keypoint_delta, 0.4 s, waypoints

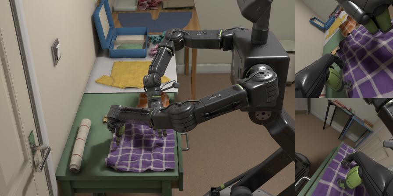R 35 990 1437, 13 99 -1, -1 -1 -100, 45, tips 15 16 124, 24 77 125, 6 77 125, -9 40 66, -21 39 59. L -158 1014 1424, -14 99 4, 0 4 -100, 46, tips 15 -16 124, 23 -77 125, 7 -77 125, -10 -40 66, -22 -39 59. Base. Camera 1828, -2 50 87, 100 3 0

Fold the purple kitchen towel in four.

R515518491501500503500500494t500500500i500500500m500500500r500500500l500500500 L500500500500500504500501495t500500500i501500500m500499500r500500500l500500500 B500500500
